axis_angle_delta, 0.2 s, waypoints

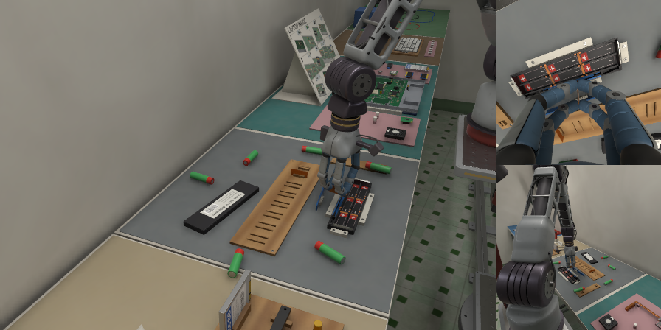R 620 372 57, 1 -1 -100, 29 96 0, 0, tips 18 -7 146, 18 5 146, -18 6 146, -18 -6 146. Base. Camera 459 1222 583, 36 -80 -49, -91 -41 0

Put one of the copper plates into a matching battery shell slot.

position: -3.1 0.8 -0.3; rotation: -0.01 0.03 1.00 13.5; thumb: 0.0 1.0 -0.5; index: 0.0 -1.6 -0.8; middle: 0.0 -1.5 -0.7; ring: 0.0 1.5 -0.7
base: 0.0 0.0 0.0
